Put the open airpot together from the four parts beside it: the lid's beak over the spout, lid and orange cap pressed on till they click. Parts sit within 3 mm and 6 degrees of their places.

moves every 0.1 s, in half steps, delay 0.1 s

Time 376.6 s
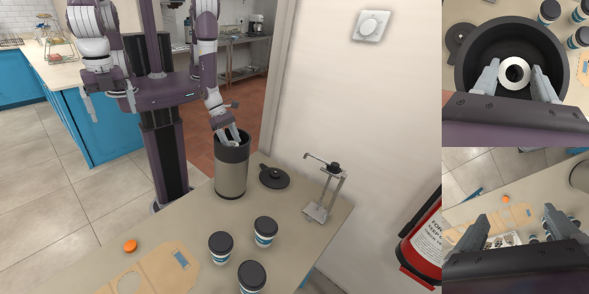C535 R425572390500600500585500553094e406476445 L514622428541582460431500428053e489506459

L504504506
L507504505
L509504506
L508504501
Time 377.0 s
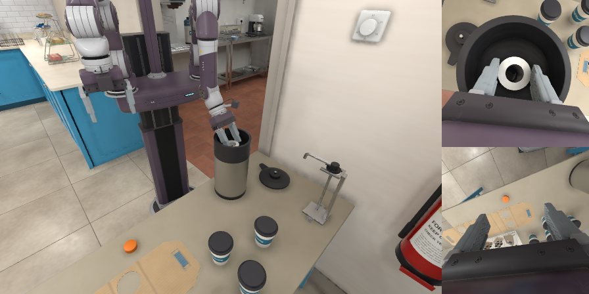C535 R424572390500600500585500553094e406476445 L515622428541582460430500428053e489506459

L507504499
L507504499
hold
L508504497
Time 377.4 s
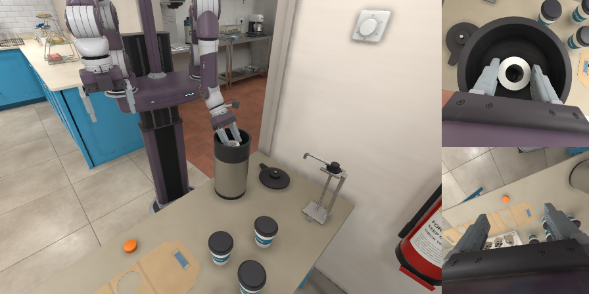C535 R424572390500600500585500553094e406476445 L515622428541582460430500428053e490506459

L507504492
L507504492
L505506493
L503504493
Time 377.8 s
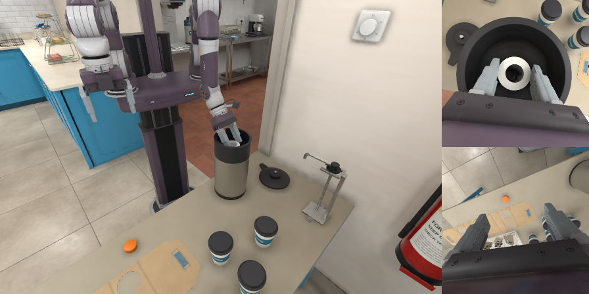C535 R424572390500600500585500553094e406476445 L515622427541582460431500428053e490506459

L504504491
L502504490
L500504494
L499504493
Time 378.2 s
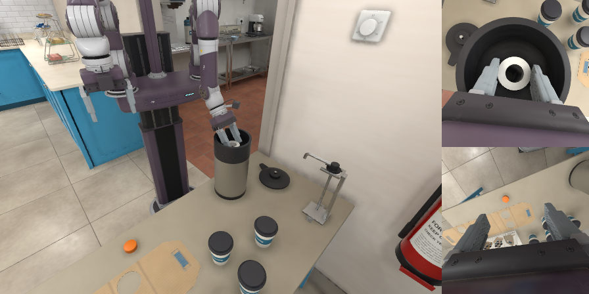C535 R424572390500600500585500553094e406476445 L515622427541582461431500428053e489506459

L499504493
L496504494
L495504496
L495502496
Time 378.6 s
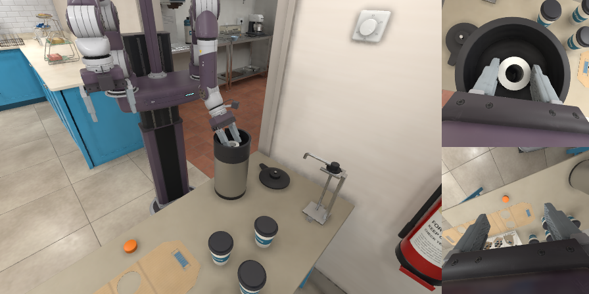C535 R425572390500600500585500553094e406476445 L514622427542582460431500428053e488506459

L496502499
L496504500
hold
L495502502
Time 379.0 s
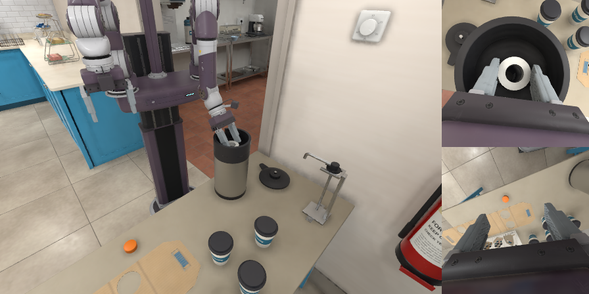C535 R425572390500600500585500553094e406476445 L514622427542582460431500428053e488506459

L494502504
L494502504
L496504505
L497504507
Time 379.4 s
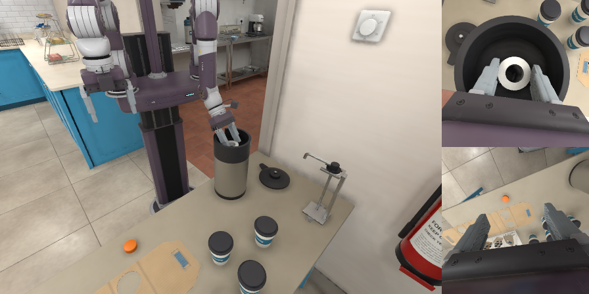C535 R425572390500600500585500553094e406476445 L514622427542582460431500428053e488506459

L496502509
L498502506
L499504504
hold
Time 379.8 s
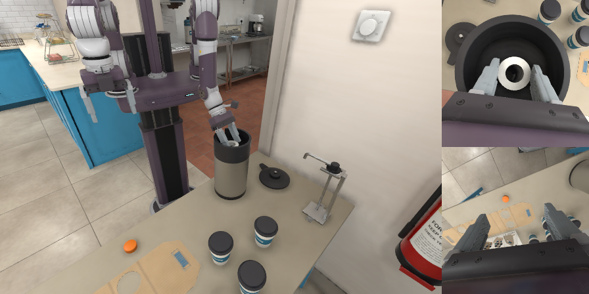C535 R425572390500600500585500553094e406476445 L514623428541582460431500428053e488506459

L499506504
L499506502502498501500
L500504504
L502504505
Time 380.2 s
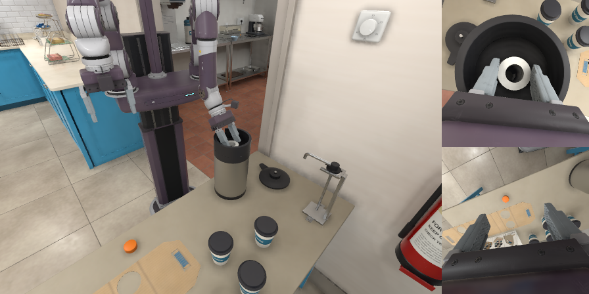C535 R425572390500600500585500553094e406476445 L514623428542582460431500428053e488506459

L503504508
L505504509
L507504509
L508504507
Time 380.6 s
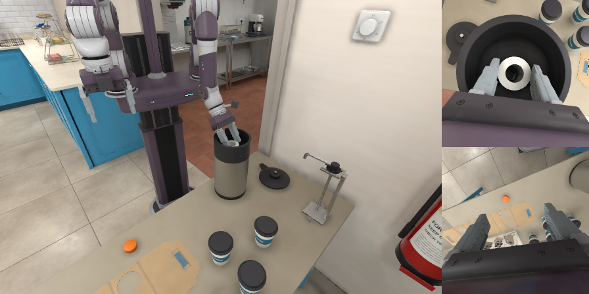C535 R424572390500600500585500553094e406476445 L515623428542582460431500428053e489506459

L509504506
L507506505
L509506506
hold
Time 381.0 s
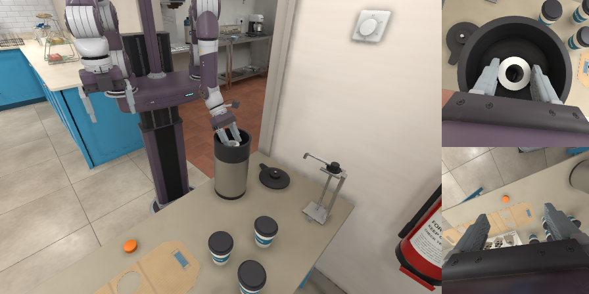C535 R424572390500600500585500553094e406476445 L515622428541582460431500428053e490506459

L511506504
L511506500
L511506500
L509506499
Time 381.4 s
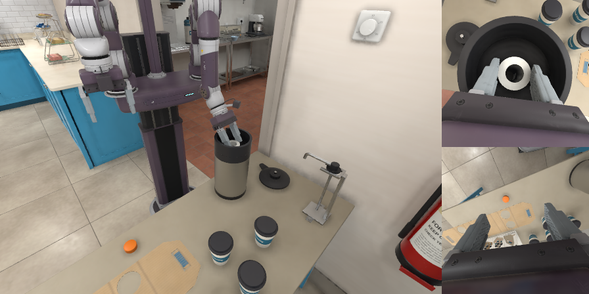C535 R424572390500600500585500553094e406476445 L516622428541582460431499428053e490506460

L509504499
L508504497
L507506494
hold
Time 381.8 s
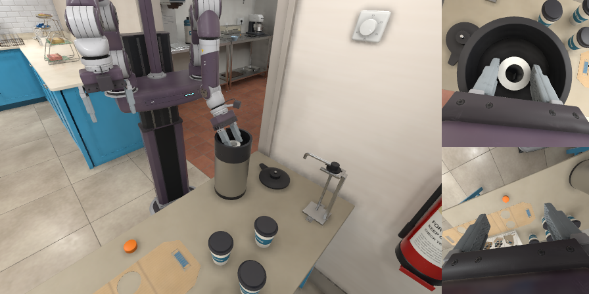C535 R424572390500600500585500553094e406476445 L516622427541582461431500427053e490506459

L504504495
L504504495
L503504493
L503504493
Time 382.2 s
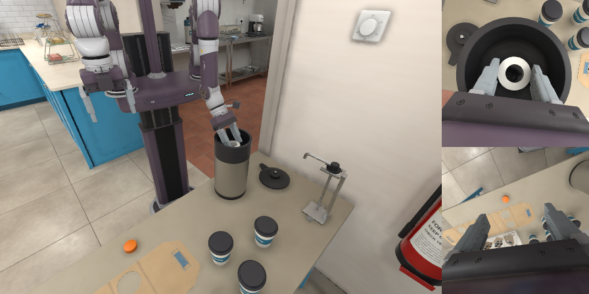C535 R424572390500600500585500553094e406476445 L515622427541582461431500427053e490506459

L503504493
L500504494
L499504493
L499504493
